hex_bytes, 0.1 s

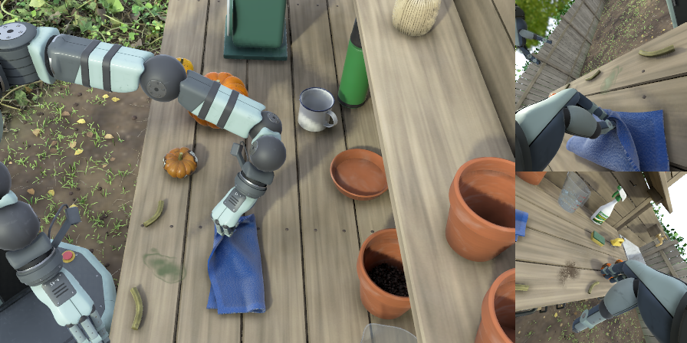R -237 837 374, 0 100 0, 71 0 -71, 81, tips 13 -10 103, 18 89 104, 3 90 105, -11 90 102. L -23 973 641, -1 100 -1, 71 1 71, 0, tips 15 -29 105, 14 -42 105, 5 -38 53, -9 -36 47. Camera 1909, 3 77 64, 100 -5 0

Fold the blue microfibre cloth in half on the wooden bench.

8008008008008008000008008008008008008008008008008008008008188017F980480481CFFF800800800800800800800800800800800800
